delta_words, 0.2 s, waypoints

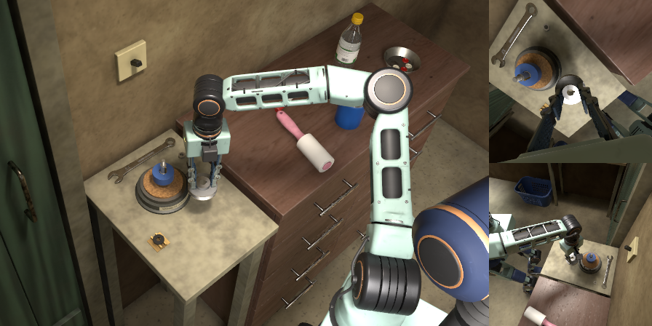R 19 1145 855, 0 100 -1, 98 0 21, 35. Camera 2141, 8 78 62, 99 -10 0

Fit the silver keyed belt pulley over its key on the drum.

R left 19 up 16 near 2 cw 17 close 13
